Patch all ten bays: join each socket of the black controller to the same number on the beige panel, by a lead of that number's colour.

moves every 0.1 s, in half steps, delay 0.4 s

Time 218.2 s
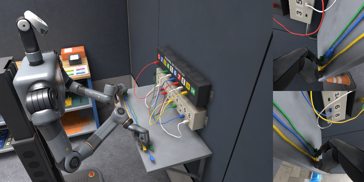C532 R504707438514578439598480497002t516533624i525559625m506544573r487541565e419680397 L467707568480579559417519447003t516468623i525441624m506456573r487460565e372675558

R486392549502462500500e524492497 L498430448498540498500
R493406574502458500500m500500497r500501497e537494514 L502438450498544498500m500500497r500500497
R502424594502456498500 L504442456498544498500
R509438607502456498500m500500497r500501498 L508440462498544498500m500500497r500499498
R513448613504456500500 L519440471498544498500
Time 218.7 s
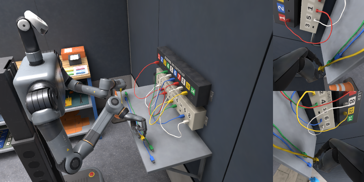C532 R502686442524578443597480513002t515533624i525559625m506544568r487541560e421679394 L467691560492579560410520462002t516467623i525441624m506456568r487460561e370673561

R513450613504454500500 L535446480496544498500
R513452613504454500500m500501499r500501499 L552466494496544498500m500499499r500499499e508466538
R515454613504454498500 L566488507498544498500e510462541
R515454613504454498500 L571502517498544498500e510460539
R515452613504456500500 L571510523496544498500
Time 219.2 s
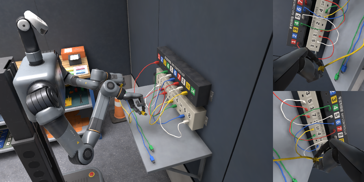C532 R504667470545579459583479551002t515533624i525559625m506544564r487542557e433677403 L471675550518580557402521502002t516467623i525441624m506456565r487459558e367668569

R515450611504456500500 L571514525496544498500
R517452611504454500500 L569516527496544498500
R521454611506454500500e550452544 L569516527496544496500
R527456607506456500500e561438531 L571518527496544496500
R544464596504460500500e559430525 L575518528498542498500
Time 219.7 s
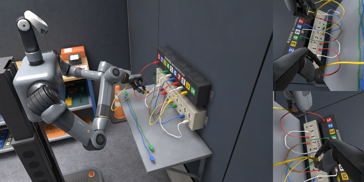C532 R508654502558580483555478581002t515533624i525559625m506545563r486543556e446670417 L489673552541580543412523541002t516467623i525441624m506455564r487458557e370658579

R562472583504466500500e547434530 L577516530498536498500
R571482561506476500500 L573514531498524498500
R572494541504484500500 L567512529498512498500
R559500523 L549508518498506500500
R540500508 L532506509
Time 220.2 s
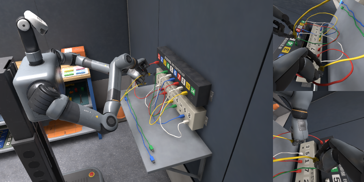C532 R515643531560580508519476595002t515533624i525559625m506545563r486543556e461655429 L509678557556580522435526572002t516467623i525441624m506455564r487458557e380641589

R520500501502500500500 L514502505
hold
R502502498 L500500500
hold
hold
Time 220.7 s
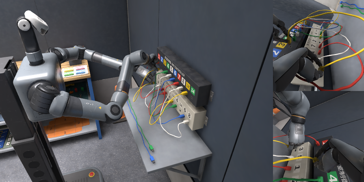C532 R530641540559580515510475596002t515533624i525559625m506545563r486543556e467645436 L523681562559579515443527577002t516467623i525441624m506455564r487458557e396630590

hold
hold
hold
hold
hold
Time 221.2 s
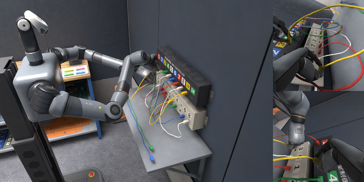C532 R530642540559580515510474596002t515533624i525559625m506545563r486543556e467644436 L523681562559580516442527577002t516467623i525441624m506455564r487458557e397630590

hold
hold
R510496500502502504500 L510500504498502500500
R520492503504504506500e512478503 L522500507494504498500
R520494503502504506500e514474499 L524498507
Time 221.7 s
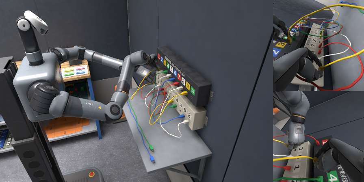C532 R530642540559580515510474596002t515533624i525559625m506545563r486543556e467645436 L523681562559580516442527577002t516467623i525441624m506455564r487458557e397630590

R516498503e512480497 L516500503e516492495
R510500502 L510498502
R506498500 L506498504
R504498496 L502500506
R504498496 L502500506
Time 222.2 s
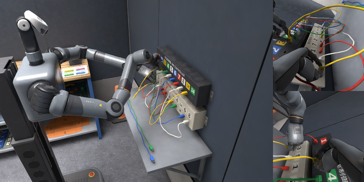C532 R534641540556582515513474596002t515533624i525559625m506545563r486543556e469641436 L527681563560579512444530577002t516467623i525441624m506455564r487458557e400629589

R502500502 L502500498
R502500510 L504500490
R502500506 L506500494
R504502500 L504500502
R504502496 L502500504
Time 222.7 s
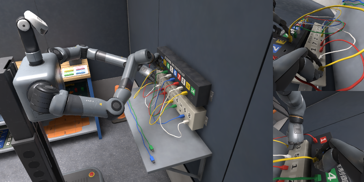C532 R535641540556581515513474596002t514533624i525559625m506545563r486543556e470639436 L528681564560579513444530577002t515467623i525441624m506455564r487458557e402628588

hold
hold
L502500502
hold
hold
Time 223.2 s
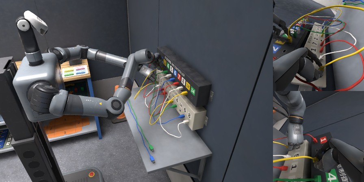C532 R536641541556581515513474596002t515533624i525558625m506545563r486543556e470639437 L529681563560579512444530577002t515467623i525442624m506455564r487458557e402628588

hold
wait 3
R508502502t505519494i499482492 L508502504t504484495i499516494r500499500
R514502503t505522492i498478490 L514504507t504480493i498520492
R518504505t505523492 L516502507
R520506505t505524491 L518504509500500500500t504479492i498520491
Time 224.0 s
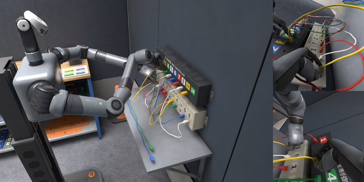C532 R536641541556581515513474596002t514533624i525558625m506545563r486543556e470639437 L529681563560579512444530577002t515467623i525442624m506455564r487458557e402628588

R520508505 L520506509
R520508503 L520506509
R520508503
hold
hold
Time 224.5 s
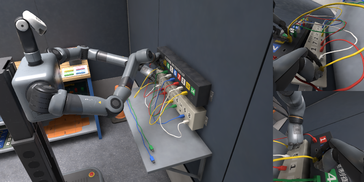C532 R537641541556582515513474596002t514533624i524557625m506545563r486543556e470638438 L530681564560579512444530578002t514467623i524443624m506455564r486457557e404629587

R514506503t503512497i499489496 L510504506t503489497i499510496
R508504500t500501500i500501500 L504504502t500499500i500500501
R502504498t500499500 L500502500t500501500i500499500
R494502498500500500500t500499500i500502500 L494502500500500502500t500501500i500499500
R484504495496494504500t500498500i500501500 L484502495501502512500t500502500i500499499
R476506495490486510500t500498500i500502500 L478502491503506520500t500502500i500498500
